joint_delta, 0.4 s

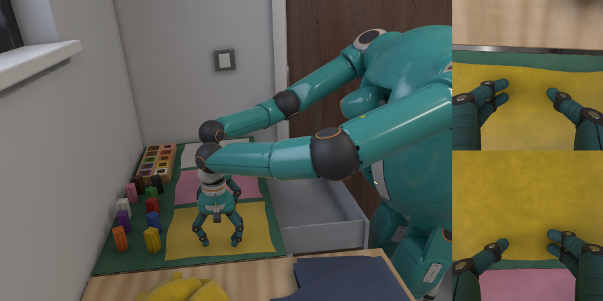R joints 72 8 -40 49 46 -95 44, 555 -14 822, 1 0 -100, 100 -3 1, 56, tips 0 -37 145, 12 36 146, -12 36 146. L joints 79 37 -76 66 -97 77 43, 559 148 824, 1 0 -100, 100 -3 1, 55, tips 0 37 146, 12 -36 147, -12 -36 147. Torso joints 483. Base. Camera 522 912 1415, 0 -91 -41, -99 5 -10

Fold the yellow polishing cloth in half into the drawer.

R497497498492497508496501t500500500i500500500m500500500 L495495498493497494497501t500500500i500500500m500500500 B500500500
